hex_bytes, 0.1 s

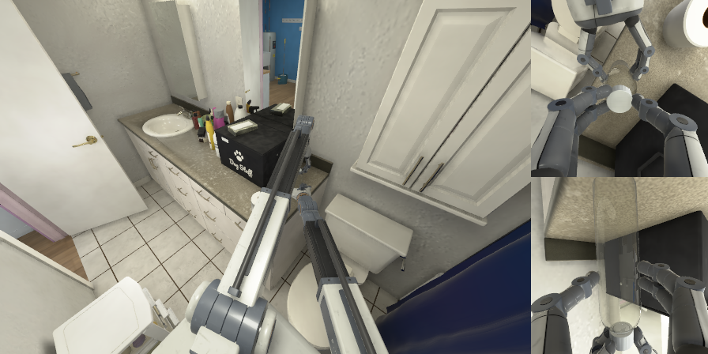R 165 666 697, -2 36 93, -100 0 -3, 48, tips 0 -34 145, 12 30 146, -12 32 146. L 166 574 711, 1 100 -1, -98 1 19, 23, tips 0 22 145, 12 -17 146, -12 -18 146. Camera 790, 0 66 75, 100 0 0

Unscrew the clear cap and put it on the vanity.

800800800800800800BB48008008008008008008008008008008008007F57FE591EFC800800800800800800800800800
